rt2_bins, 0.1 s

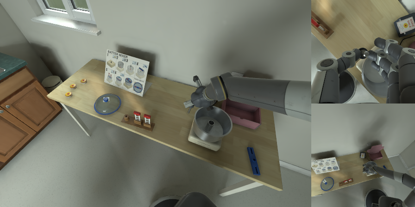R 463 432 326, 23 42 -88, 94 -34 8, 12, tips 0 -17 175, 30 33 178, 0 18 176, -30 32 178. Base. Head 48 51. Camera -9 213 909, 42 47 -78, 74 -67 0

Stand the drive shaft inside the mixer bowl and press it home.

0 138 113 127 128 127 119 255 128 128 128 128 128 128 128 128 128 128 128 128 128 128 128 128 128
